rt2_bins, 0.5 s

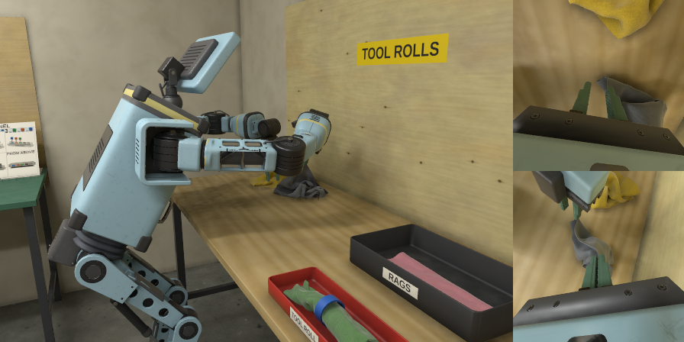R 626 -29 153, 8 56 -83, 80 46 39, 2. L 540 84 71, 5 -2 -100, 96 -29 5, 28. Base. Camera -137 -1403 501, 37 90 -24, 92 -38 -2

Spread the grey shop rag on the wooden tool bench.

0 128 128 128 128 128 128 250 128 121 107 130 138 146 190 128 128 128
